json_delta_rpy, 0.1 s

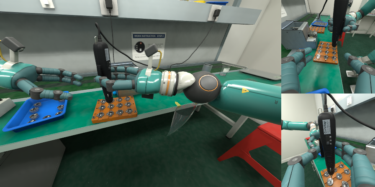R 438 -16 146, 53 85 2, 85 -52 -6, 33, tips 0 -27 145, 12 23 146, -12 24 146. L 475 85 113, -4 -91 -42, -100 4 1, 84, tips 0 51 145, 12 -49 146, -12 -50 146. Base. Head -18 31. Camera 179 -28 240, 81 -27 -52, -31 -95 0

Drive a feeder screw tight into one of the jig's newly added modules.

{"right": {"grip": 0.14}, "left": {"grip": 0.66}}
